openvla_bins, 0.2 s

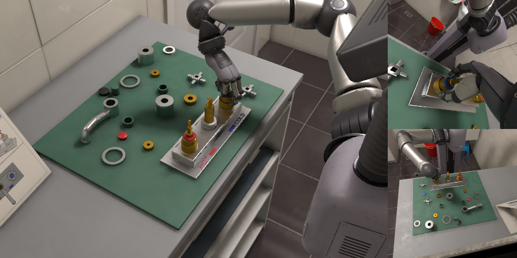R 81 -85 1123, -1 70 71, 56 59 -58, 42, tips 13 12 105, 20 66 105, 6 67 105, -8 34 55. Camera 815, 1 -70 -71

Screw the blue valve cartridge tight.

128 128 128 127 129 129 78 127 138 128 128 118 128 128 118 128 128 128 128
